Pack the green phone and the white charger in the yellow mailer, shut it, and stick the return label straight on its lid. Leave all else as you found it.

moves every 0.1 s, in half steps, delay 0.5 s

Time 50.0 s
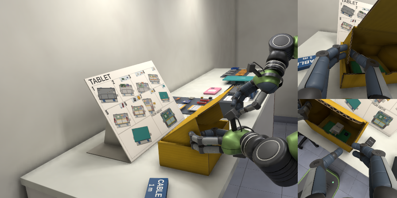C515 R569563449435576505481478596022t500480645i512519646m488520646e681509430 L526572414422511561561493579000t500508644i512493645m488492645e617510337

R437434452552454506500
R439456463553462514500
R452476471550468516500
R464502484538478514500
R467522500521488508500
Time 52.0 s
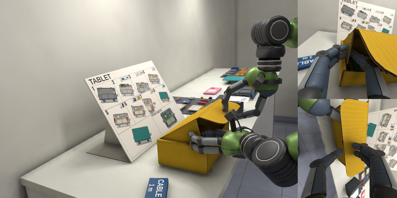C515 R556560429438576520433436538024t500480645i512520647m488523647e664510437 L526572414422512561561494579000t500508644i512494645m488491646e617510338

R503478500496500493500t500504500i500495500 L504496496t500502500i500498500m500498500
R501472499496500493500t500499500i500494500m500492499 L507498496t500503500i500497500m500497500
R503472500497500494500t500505498i500496498m500495498 Lt500504500i500496500m500496500
R503474500496500496500t500506498i500496498m500495498 L507498496t500510500i500491500m500491500
L522496483i500490501
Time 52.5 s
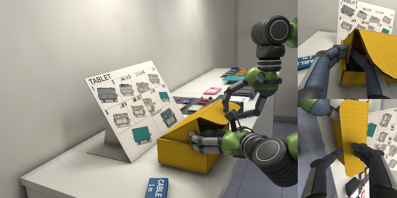C515 R556559429439577519432438539019t500483646i512516647m488521648e663510437 L526572414422511561561494579001t500509645i512493646m488490646e617510338

R501492499t500505499i500497499m500497499 L541492465500502500500
Rt500504499i500496499m500496499 L545478440498510491500
Rt500505498i500495498 L530462418492522480500t500502500
Rt500506498i500494498m500495498 L503450408483532467500
Rt500507497i500493498m500494498 L478448411475540458500i500499500
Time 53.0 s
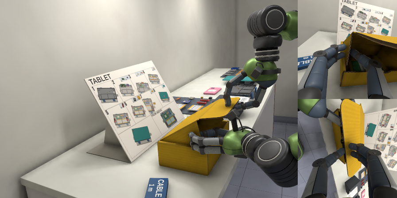C515 R556554429443580517430441540008t500488644i512511646m488514646e661510437 L528571412422511562561493579019t500519645i512484646m488482646e619510337

R503504500m500493498 L454450439464538455500
R504508499501500501500t500508497i500492497 L436454472455534457500
R506514497t500509496i500492497m500492497 L424464518448524464500
R509516498503500503500t500510496i500491497 L418474559442516472500
R510520496501500504500t500511495m500492497 L423486590443508479500
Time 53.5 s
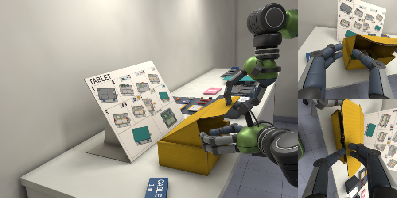C515 R556554428442580517430441540006t500489644i512511646m488514646e661510437 L532564397437528573573488567023t500521645i512481646m488481646e629508340

R510522496503500506500 L428496604445504485500
R510526496503500506500t500513494i500490496m500491496 L439506611454500488500
R510528496503500506500 L446514612459498488500
R512528495503500506500 L457524613470494482500
R512528495504500507500 L465534613481492477500
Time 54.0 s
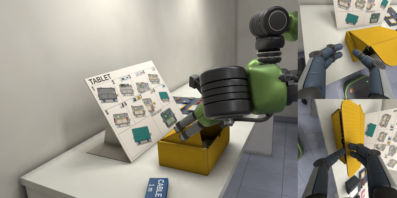C515 R557557428440578518432439539006t500489644i512510646m488513646e663510437 L515558403464573559581493558024t500521645i512480646m488481646e607510342

R510528496504500507500 L481542612496488469500
R509526498504500507500 L498548610507482461500
R507524496504500504500 L511546609518474454500
R507522496504500504500 L519542610523466451500
R506518497 L523534601522464456500
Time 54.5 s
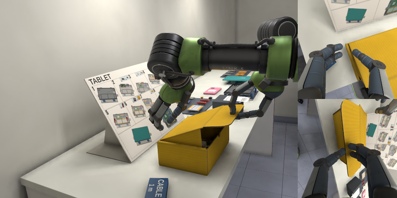C515 R559562427436574520435434537006t500489644i512510646m488513645e668510438 L505563426473589537579498561024t500521645i512480646m488481646e582505355

R504516499501500504500 L523528587519466461500
R504514499 L527522556513474472500
R504512499500500503500 L532518520508484485500
R493502504504500507500 L527514497
R477492513509500513500
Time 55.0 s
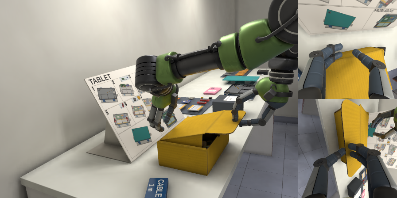C515 R560567426433570523438430535006t500489644i512510646m488513645e671510439 L507573451496590544560467573024t500521645i512480646m488481646e565494370

R462484521511500517500 L504500496
R454484526510500520500
R448490529509500519500
R448498529508502514500 Lm500501500
R458500522505502509500
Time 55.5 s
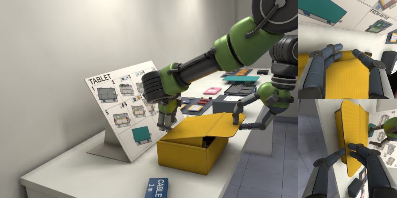C515 R560568427429566525442425533005t500489644i512509645m488511645e673510439 L512577458501587549547457577024t500521645i512480646m488480646e564492374

Rt500513494i500495499m500497500
R487500507
hold
Lm500501500
Rt500511495
